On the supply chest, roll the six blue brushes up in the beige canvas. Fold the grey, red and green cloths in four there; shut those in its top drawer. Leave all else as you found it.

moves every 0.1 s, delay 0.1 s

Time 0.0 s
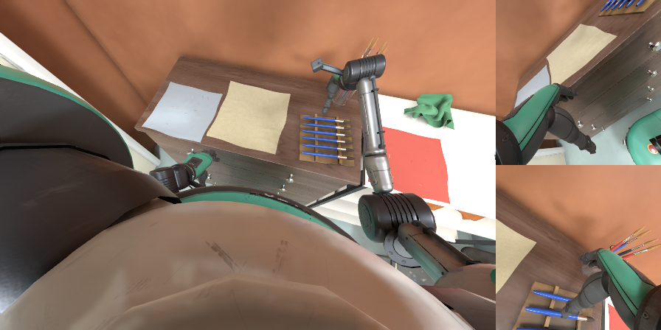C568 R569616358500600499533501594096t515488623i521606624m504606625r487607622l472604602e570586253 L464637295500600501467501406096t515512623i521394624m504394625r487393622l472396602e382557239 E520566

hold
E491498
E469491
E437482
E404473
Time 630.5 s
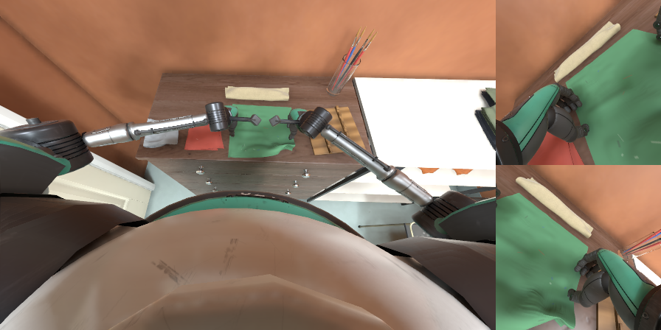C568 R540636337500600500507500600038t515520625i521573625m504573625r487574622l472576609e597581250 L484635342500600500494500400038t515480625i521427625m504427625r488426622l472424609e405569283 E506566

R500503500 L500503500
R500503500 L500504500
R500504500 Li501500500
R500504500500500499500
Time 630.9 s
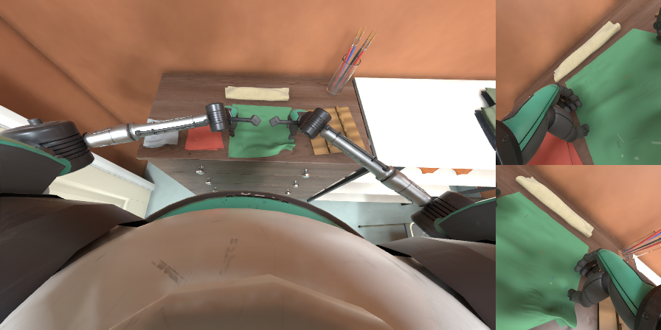C568 R540637338500600500507500600038t514520624i521573625m504573625r487574622l472576609e597582251 L484636343500600501494501400038t515480624i521427625m504427625r488426622l472424609e406569283 E506566

Rt501500500 Lt500499500
Li500499501
hold
Lt501499500m500499501
hold
Rt502500500 Lt501499500
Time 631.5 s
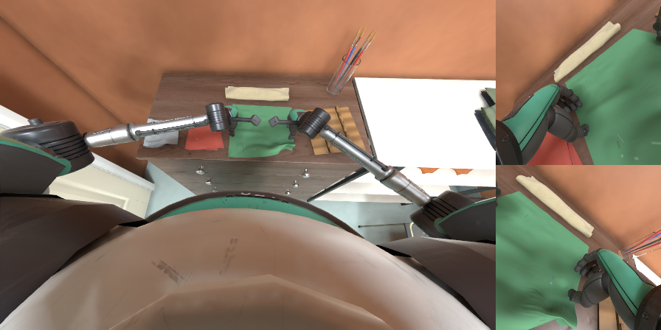C568 R540637338500600500507500600038t514520624i521573625m504573625r487574622l472576609e597582251 L484636343500600501494501400038t515480624i521428626m504427625r488426622l472424609e406569283 E506566

Rt501505500i500496500m500495500r500495500l500495500 Lt500494500i500506500m500505500r500505500l500506500
R501504501498500500500
R501504501497500500500i500495500m500495500r500495500l500496500 Lt500495500i500507500m500505500r500505500l500506500
Rt500505500i500496500m500495500r500495500l500495500 Lt500495500i500507500m500505500r500505500l500505500
Rt500504500i500496500m500495500r500495500l500495500 Lt500495500i500507500m500505500r500505500l500505500
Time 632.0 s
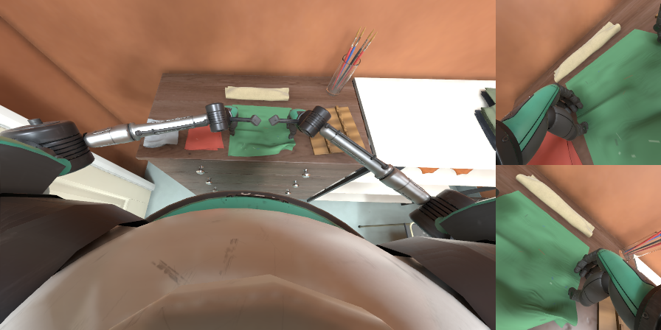C568 R540637338500600498507502600030t515524624i521569625m504568625r487569622l472571609e596581252 L484636343500600501494501400028t515475625i521432626m504432625r488431622l472430609e406569283 E506566

Rt500504500i500496500m500495500r500495500l500495500 L499504498t500495500i500507500m500505500r500505500l500505500
Rt500504500i500496500m500495500r500495500l500495500 Lt500495500i500508499m500505500r500505500l500505500
Rt500505500i500496500m500495500r500495500l500494500 Lt500495500i500508499m500505500r500505500l500505500
Rt500505500i500496500m500495500r500494500l500494500 Lt500495500i500507500m500505500r500505500l501505500
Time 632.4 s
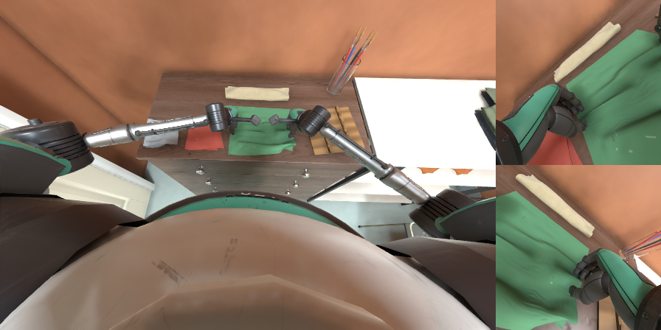C568 R540637338500600498507502600021t515527624i521565625m504562625r487563622l472565609e596581252 L484636343500600501494501400016t515470625i521440626m504438625r488437622l472437609e405569283 E506566

Rt500505500i500496500m500495500r500494500l500494500 Lt500494500i500505500m500505500r500505500l501505500
Rt500506500i500496500m500495500r500494500l500494500 Lt500494500i500506500m500505500r500505500l500505500
Rt500506500i500496500m500495500r500494500l501494500 L500503500t500493500i500507499m500505500r500506500l500504500
Rt500507499i500496500m500495500r500494500l501494500 Lt500498499m500505499r500506500l500504500
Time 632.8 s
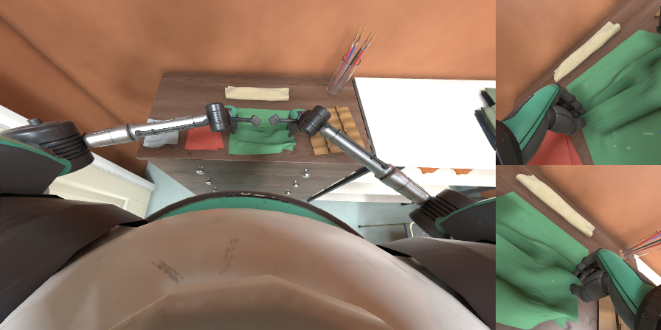C568 R540637338500600498507502600011t515532625i521560625m504556625r487555622l472557610e597581252 L484636343500600501494501400005t515466625i521447626m504445626r488444622l473443609e406569283 E506566

Rt500503499i500496500m500495500r500494500l500494500 L499504501i500504499m500506500r500506500l500505500
Ri500495500m500494500 Lm500505500r500505500l500505500
Ri500495500m500495500 Lt500496499m500502500l500504500
Ri500495500m500496500 Lt501491498i499503499m500499499
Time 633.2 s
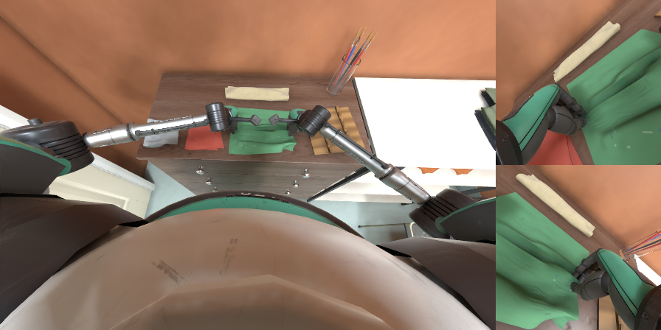C568 R540637338500600498507502600003t514535624i521554625m504550626r487548622l472550610e596581252 L484636343500600500494500400000t515466625i521452625m504451625r487451622l472449609e406569283 E506566

Ri500495500 Lt501487497i499506498m500500499
Ri500495499m500499500 Lt501486496
Rt501507499i500498499m500498499
Rt501512497i499496498m501497498 Li499507497
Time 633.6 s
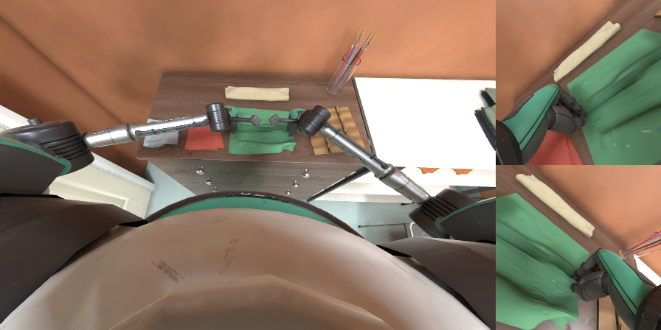C568 R540637338500600498507502600001t514533625i521550625m504548626r487547622l472549610e596581252 L484636343500600500494500400000t515464625i521451625m504451625r487453622l472451609e406569283 E506566

Rt502514496i499495498m501496498
Rt502514496
hold
Rt502514496 L500504501
hold
L499504500
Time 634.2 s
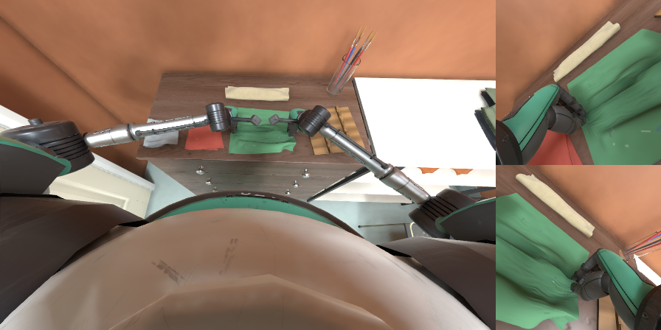C568 R540637338500600498507502600000t514534625i521548625m504548626r487547622l472549610e596581252 L484636343500600500494500400000t514463625i521450625m504451625r487453622l472451609e406569283 E506566

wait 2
R500500500 L499500501
R501496500 L499496501
R501491501501500501500 L499491502
R501487501 L500487502501501500500
R501486500 L500486501
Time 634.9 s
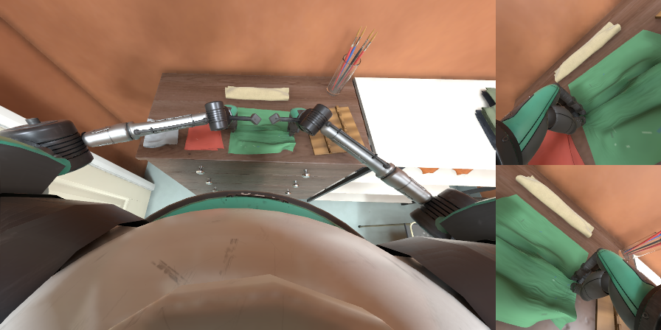C568 R540635338500600498507502600000t514534625i521548625m504549626r487547622l472549610e597581251 L484634342500600500494500400000t515463624i521450625m504451625r487453622l472451609e405568283 E506566

R501487501 L499487501
R500487501 L499488502
R500488501501500500500 L499488502
R501490501 L500490501
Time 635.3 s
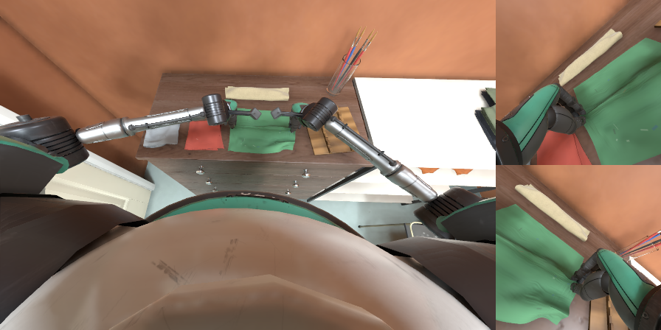C568 R540629338499600499507502600000t514534625i521548625m504549626r487547622l472549610e598580252 L483629343500600501493501400000t515463624i521450625m504451625r487453622l472451609e404567283 E506566

R501492500 L500492501
R501495500
L500498500
hold
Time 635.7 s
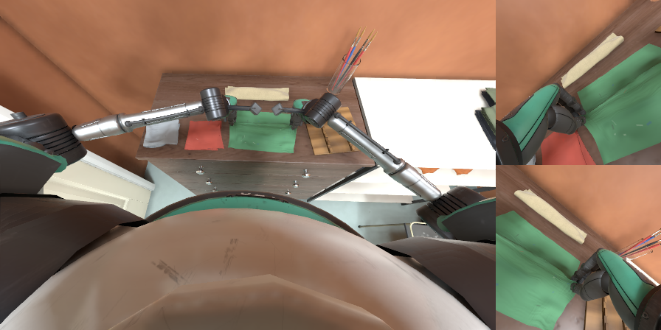C568 R540626338499600500507500600000t514534625i521548625m504549626r487547622l472549610e599579252 L483625344500600501493501400000t515463624i521450625m504451625r487453622l472451609e404566284 E506566

R500500500
R500499500
R500495500 L499495500500500501500
R500490499 L499490500
R500485499 L500485499
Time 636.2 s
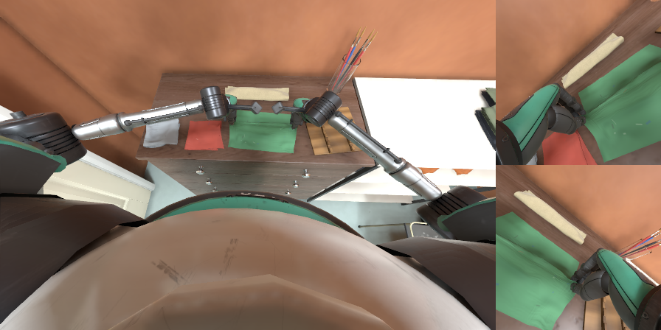C568 R540624338499600499507501600000t514534625i521548625m504549626r487547622l472549610e599579252 L483624344499600501493501400000t515463624i521450625m504451625r487453622l472451609e404565284 E506566

R500482499 L500483498499500500500
R500481498 L500481498e497491504
R500480497 L499480498
R500480496 L499481497
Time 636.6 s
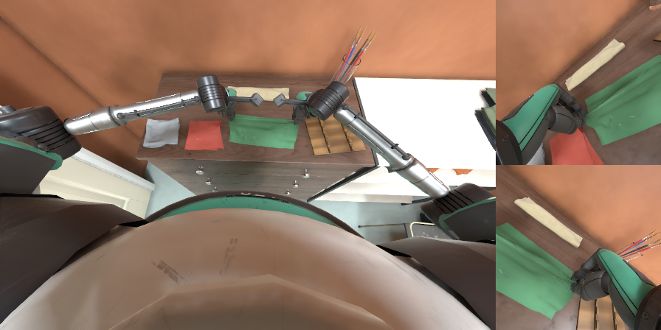C568 R540617338499600500507500600000t514534625i521548625m504549626r487547622l472549610e600578253 L484616343500600500493500400000t515463624i521450625m504451625r487453622l472451609e403563285 E506566

R500481496500500499500 L500481496
R500482496 L500481495499499500500
R499482495 L499482494
R499481493499499500500e505493504 L499481493
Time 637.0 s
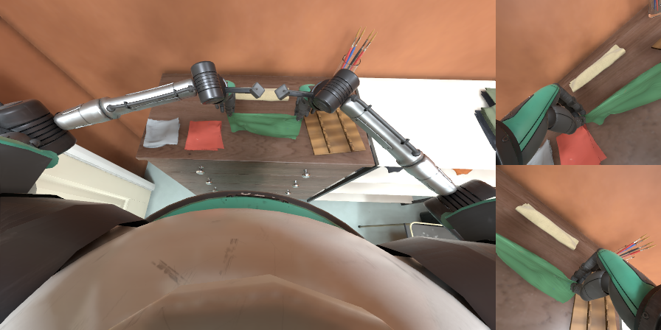C568 R540609336500600500507500600000t514534625i521548625m504549626r487547622l472549610e601576254 L483608341500600499494499400000t515463624i521450625m504451625r487453622l472451609e402561286 E506566

R500480491 L499480491499500500500
R500481489498499500500 L499481488498499500500
R499485487 L499485486
R499490486498500500500 L499490485498500501500
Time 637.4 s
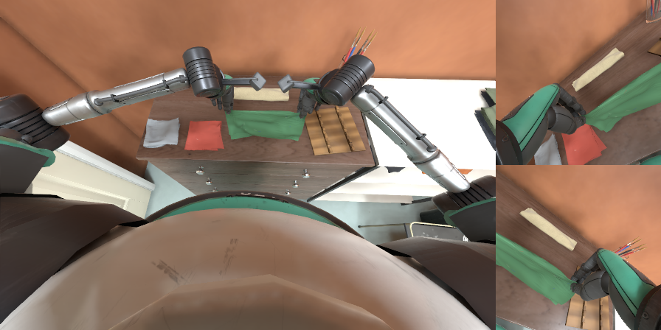C568 R540600332500600498506502600000t514534625i521548625m504549626r487547622l472549610e603574256 L483600337500600498495498400000t515463624i521450625m504451625r487453622l472451609e400558286 E506566

R499495485498500500500 L499495484497500501500
R499499484498500500500 L499498483
R499500483497499500500 L499500483498500500500e496497498
R499500483 L499500483497500500500
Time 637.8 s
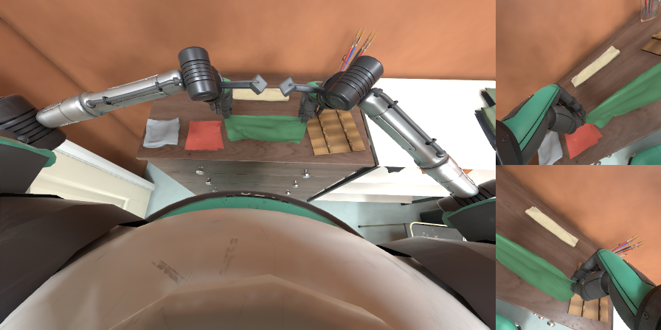C568 R539599325500600495505505600000t514534625i521548625m504549626r487547622l472549610e604573254 L483598329499600495495495400000t515463624i521450625m504451625r487453622l472451609e399558286 E506566

R499500484498500500500 L499499485
R499500487 L499500487498500500500
R500500491498500500500 L499500491
R500500495 L499500495
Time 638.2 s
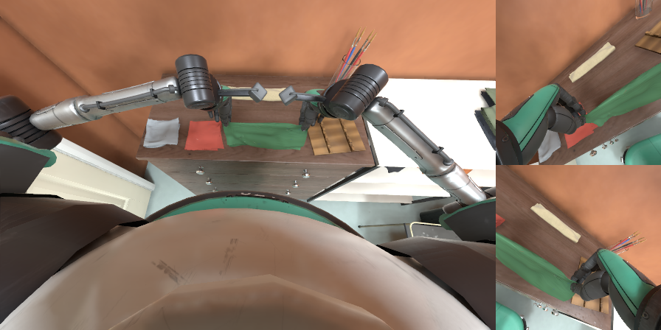C568 R539599319500600493505507600000t514534625i521548625m504549626r487547622l472549610e606573251 L483598323499600492495492400000t515463624i521450625m504451625r487453622l472451609e398557285 E506566

hold
hold
L500499500
hold
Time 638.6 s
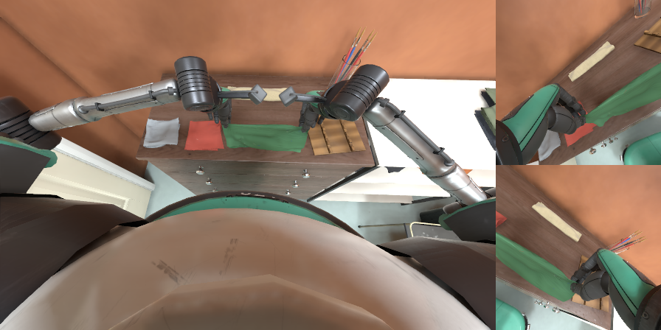C568 R539599318500600492505508600000t514534625i521548625m504549626r487547622l472549610e606573251 L482598322499600492495492400000t515463624i521450625m504451625r487453622l472451609e398558284 E506566

hold
hold
hold
hold
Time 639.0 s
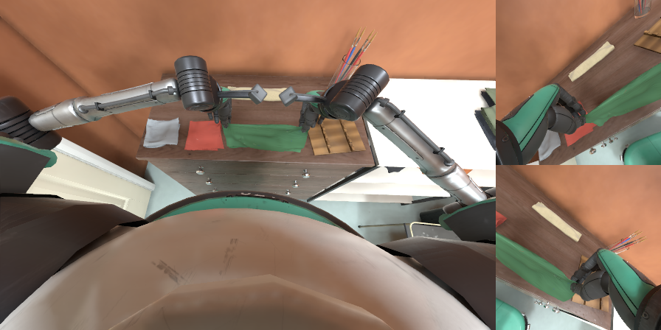C568 R539599318500600492505508600000t514534625i521548625m504549626r487547622l472549610e606573251 L482598322499600492495492400000t515463624i521450625m504451625r487453622l472451609e398558285 E506566

hold
hold
hold
hold
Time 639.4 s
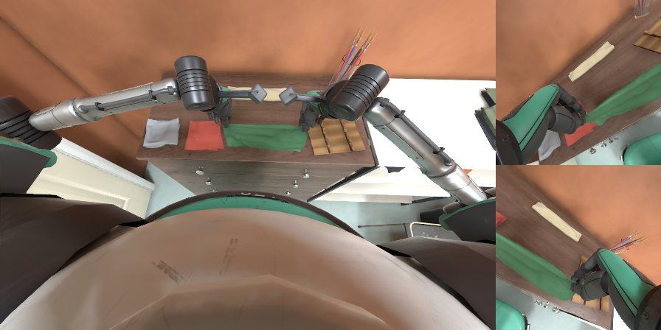C568 R539599318500600492505508600000t514534625i521548625m504549626r487547622l472549610e606573251 L482598322499600492495492400000t515463624i521450625m504451625r487453622l472451609e398558285 E506566

hold
hold
hold
hold
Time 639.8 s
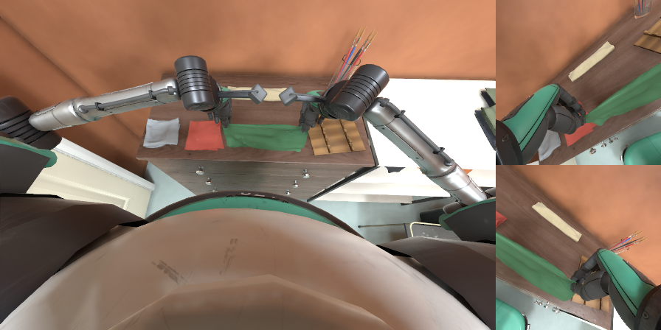C568 R539599318500600492505508600000t514534625i521548625m504549626r487547622l472549610e606573251 L482598322499600492495492400000t515463624i521450625m504451625r487453622l472451609e398558285 E506566

hold
hold
hold
hold
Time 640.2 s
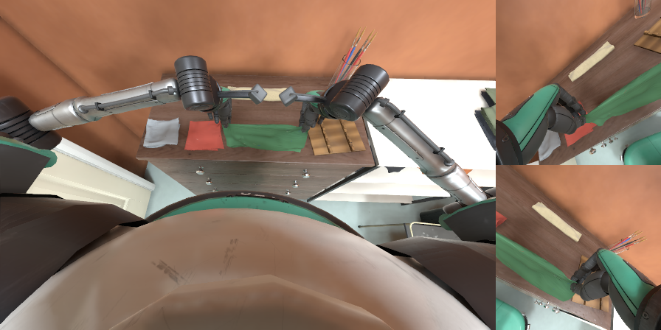C568 R539599318500600492505508600000t514534625i521548625m504549626r487547622l472549610e606573251 L482598322499600492495492400000t515463624i521450625m504451625r487453622l472451609e398558285 E506566

hold
hold
hold
hold
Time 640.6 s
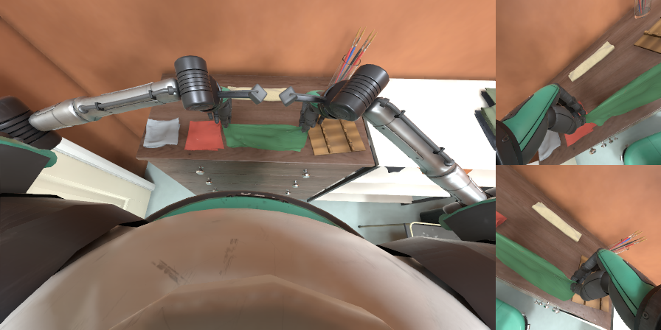C568 R539599318500600492505508600000t514534625i521548625m504549626r487547622l472549610e606573251 L482598322499600492495492400000t515463624i521450625m504451625r487453622l472451609e398558285 E506566

R500501496 L500501496
R500503492 L499503493
R500505490 L499504491499500500500
R500506491499500501500 L499505490
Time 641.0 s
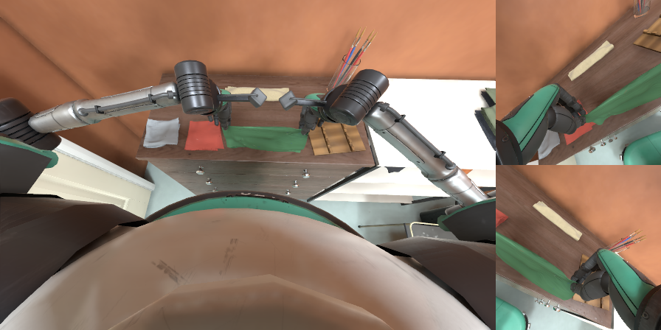C568 R539600316500600492505508600000t514534625i521548625m504549626r487547622l472549610e606573250 L482599320499600492495492400000t515463624i521450625m504451625r487453622l472451609e397558284 E506566

R500508493 L499507492499501500500
R501509495499500500500 L500509495499501500500
R501512498498500500500 L500512499498500500500
R501514503498500500500 L500514502498500500500
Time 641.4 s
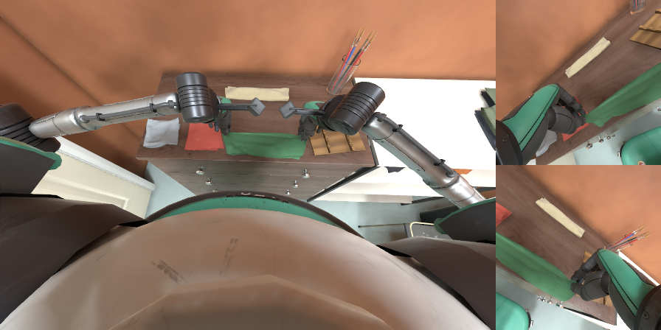C568 R539603313499600490505510599000t514534625i521548625m504549626r487547622l472549610e607573247 L482602318499599490494490401000t515463624i521450625m504451625r487453622l472451609e397559283 E506566

R501513506498500500500 L500513505498500500500
R501512508 L501512507
R500510510499500500500 L501511510499500500500
R500509512499500500500 L500510512498500500500
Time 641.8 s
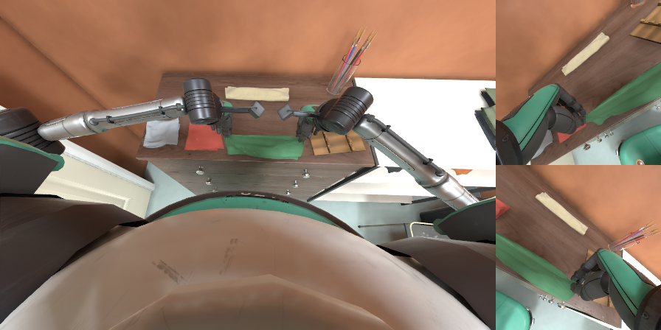C568 R539609315499599488505512599000t514534625i521548625m504549626r487547622l472549610e606574247 L483608320499599487494487401000t515463624i521450625m504451625r487453622l472451609e397561282 E506566

R501509512498500500500 L500509513
R501510512498500500500 L501509512499500500500
R501510512498500500500 L501509512498500500500
R501509512 L500510512498500500500
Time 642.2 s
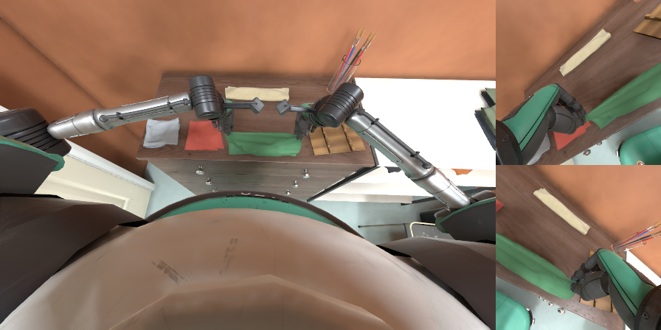C568 R539614321499599485505516599000t514534625i521548625m504549626r487547622l472549610e604576249 L483613325499599485495485401000t515463624i521450625m504451625r487453622l472451609e399562283 E506566

R501509512499500500500 L500509512498500500500
R501509511498500500500 L501510511
R501510511498500500500 L501510511499500500500
R501510512498500500500 L500510511498500501500e505499506
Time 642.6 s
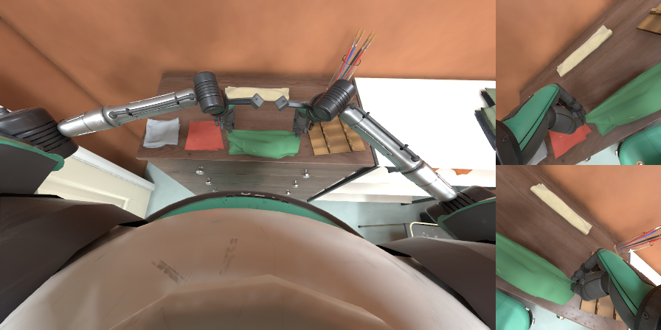C568 R540618326499598482505518598000t514534625i521548625m504549626r487547622l472549610e601577252 L483617330499598482495482402000t515463624i521450625m504451625r487453622l472451609e401563284 E506566

R501510512 L500509511498500500500
R501510511499500500500 L501510511498500500500
R501509511498500500500 L501510511498500500500
R501509511498500500500 L500510511498500500500
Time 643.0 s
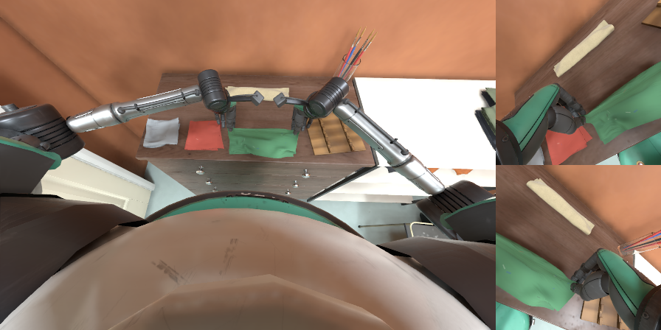C568 R540622331499598479505521598000t514534625i521548625m504549626r487547622l472549610e599578255 L483621335499598478495478403000t515463624i521450625m504451625r487453622l472451609e404563286 E506566

R501510511498500501500 L500510512
R501510511 L500510512499500500500
R501510511498500500500e495499509 L501510511498500500500
R501510512 L501509511498500500500
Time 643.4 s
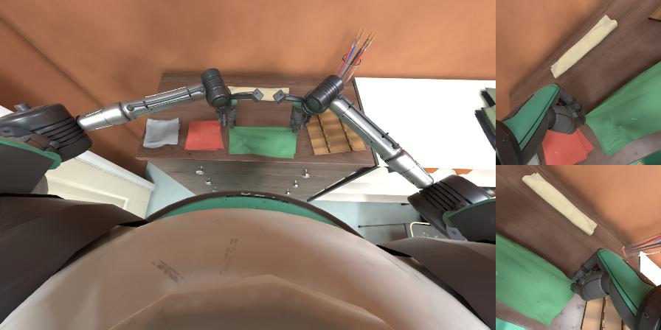C568 R540627335498597476505524597000t514534625i521548625m504549626r487547622l472549610e596579258 L483626340498597475495475403000t515463624i521450625m504451625r487453622l472451609e407564288 E506566

R501509512498500500500 L500509512498500500500
R501509511498500500500 L501509511498500500500
R501509511498500500500 L501509511498500500500
R501508510 L501508510
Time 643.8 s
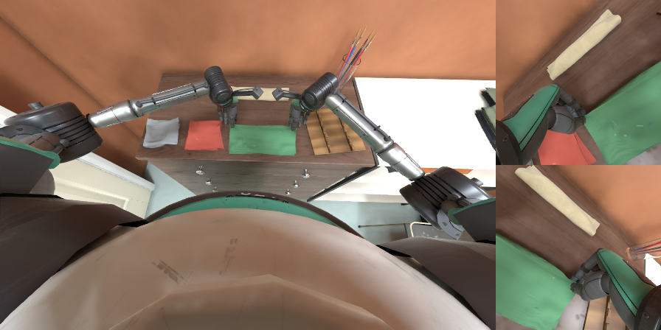C568 R541631340499596472505528596000t514534625i521548625m504549626r487547622l472549610e593579262 L484630345498596472495472404000t515463624i521450625m504451625r487453622l472451609e410565289 E506566

R501506510499500500500 L500507509499500500500
R501506509 L500506508
R500505507 L500505508
R501504506 L500504507
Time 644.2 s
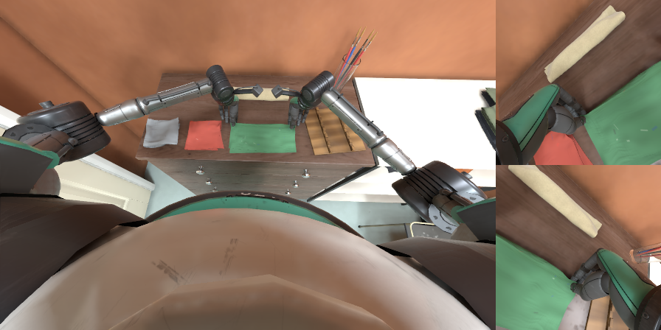C568 R541634344498596471505530595000t514534625i521548625m504549626r487547622l472549610e589579265 L484633349498596470495470405000t515463624i521450625m504451625r487453622l472451609e413566291 E506566

R501502506 L500503506
R500502505 L500502504
hold
L500500501
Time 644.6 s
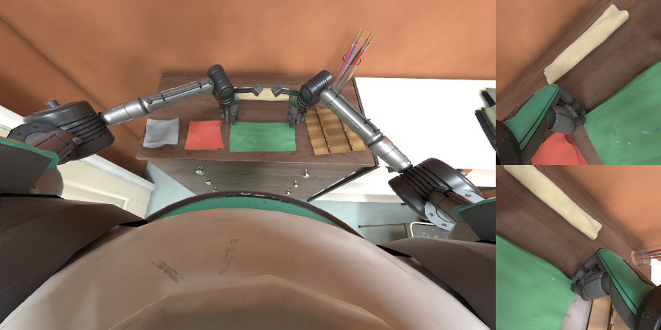C568 R541635347498596471505529595000t514534625i521548625m504549626r487547622l472549610e588579266 L484634351498596471495471405000t515463624i521450625m504451625r487453622l472451609e415566291 E506566

L500500500
hold
Lm500501499
R501499501t502509497i500502500m500500498r500504500l499504500 L500499501t501494498i500503499m500497500r500496500l499496501
R501499502t501500499i500511501m499511500r499515501l499510501 Lt501503500i500491501m500489501r499485501l499489501
R500498502t501494500i500517501m500514500r500516500l499517501 L500499502t500509500i500485501m500484501r500484500l500483500
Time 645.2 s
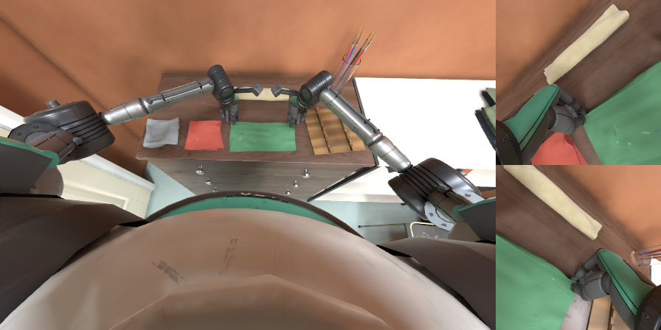C568 R541635347498596471505529596000t514534625i521549625m504550626r487550622l472552610e588579267 L484634352498596471495471405000t515463624i522449626m504449625r487450622l472449610e415566292 E506566

R500498502t500491500i500516499m500513499r501511499l500512500 L500499503t500511500i499487499r501489499
R500498503t500493500i500510499m500509499r501507499l501506499 L500498503t500508500i499491499m500493500r501493499
R500498503l502504499 L500498502t500503500r500496500l501496500
R500498502m500502500 L500498502499500501500i500498500
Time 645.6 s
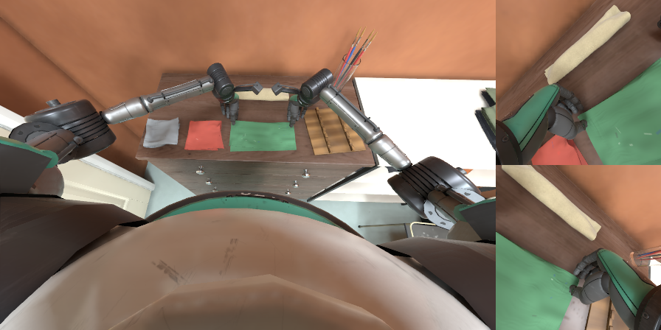C568 R541635348499596471505529596023t515528624i521566625m504565625r488564621l471565610e587578267 L484634353498596471495471405022t515472624i521436625m504434626r488436621l472434609e416566292 E506566

R500498502 L500499502
R500499502l500501500 L501499502500500500500
R500499502 L501499501
Rt500501500 L500499501
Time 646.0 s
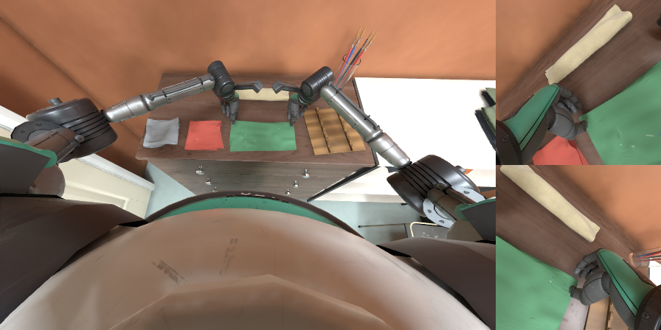C568 R541634349498596471505529596025t515527624i521567625m504567625r488567621l473568609e587578268 L484634353498595470495470405024t515473624i521434625m504434625r488434622l473432609e417566292 E506566

hold
hold
hold
R501494499 L499494500501500500500
R503487499501501500500 L498488501502500500500
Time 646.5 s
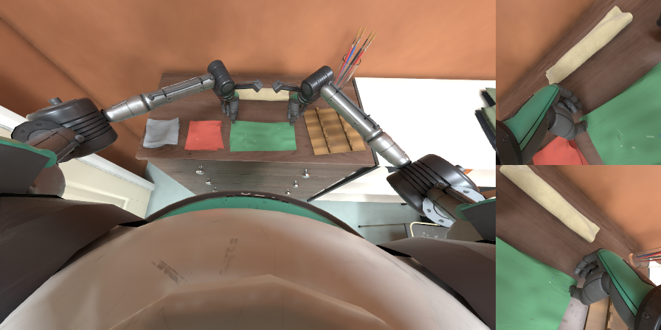C568 R541634349498596471505529596024t515528624i521567625m504567625r488567621l473568609e587578268 L484633354498595470495470405024t515473624i521434625m504434625r488434622l473432609e417566293 E506566

R504482499502501500500 L497482501503500499500
R504481498503500500500 L497481501503500499500
R503482498503498500500 L497482500503502499500e490491500
R503485498503496500500 L497484500503505499500
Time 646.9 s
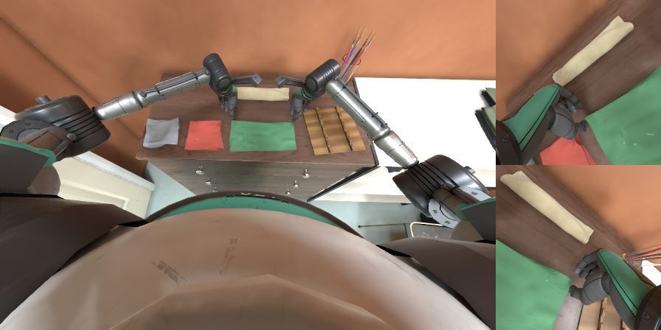C568 R542627349498596474506526596024t515528624i521567625m504567625r488567621l473568609e590577267 L483627354499597474495474404024t515473624i521434625m504434625r488434622l473432609e414564292 E506566

R503486497503494500500 L497486500503507499500
R502488496503492501500 L497487499503508499500
R502488495503492501500 L497488499504509499500
R502488494503493501500 L497488499504509499500
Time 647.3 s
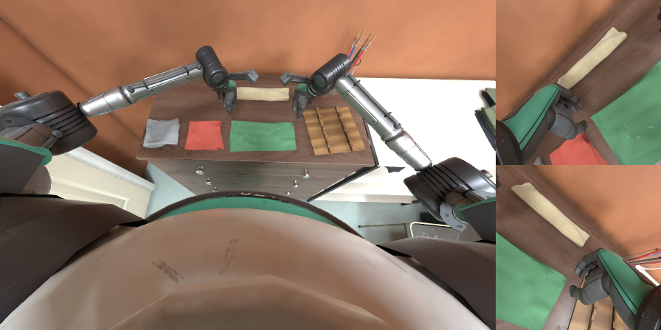C568 R544621348500598478497522598024t515528624i521567625m504567625r488567621l473568609e594576265 L482621354498598479485479403024t515473624i521434625m504434625r488434622l473432609e409561291 E506566

R502489492504493501500 L497489499503509498500
R502490491504492501500 L497489499503509498500
R501491490503492501500 L498490498503509499500
R501491489503492501500 L498490498503508499500
